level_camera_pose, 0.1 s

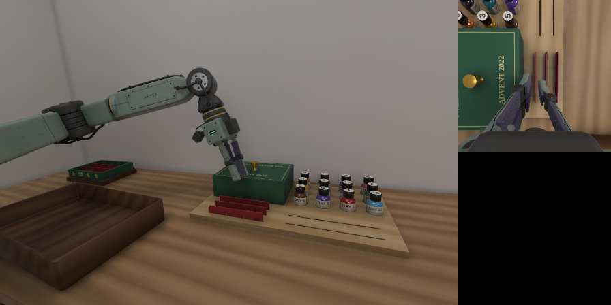R 9 187 561, 30 94 -14, -40 -1 -91, 14. Base. Camera 293, -1 23 97, 100 6 0
R502547390530594486460499409014 B500500500

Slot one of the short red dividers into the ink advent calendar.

R505550389531594486460500409014
